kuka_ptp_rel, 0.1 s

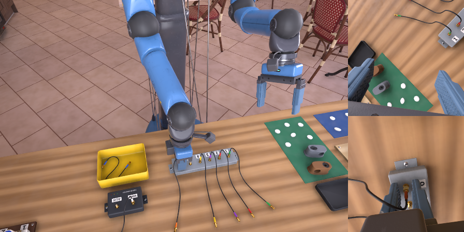R joints -3 20 55 0 -74 101, 533 -191 36, 0 0 -100, -99 13 0, 21. L joints -14 9 102 0 -86 125, 566 99 233, 41 -10 -91, -85 -39 -35, 94. Torso joints 845. Camera 924 -349 688, -66 23 -71, 34 94 -1

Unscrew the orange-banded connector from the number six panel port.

R: GRIP(0.0)
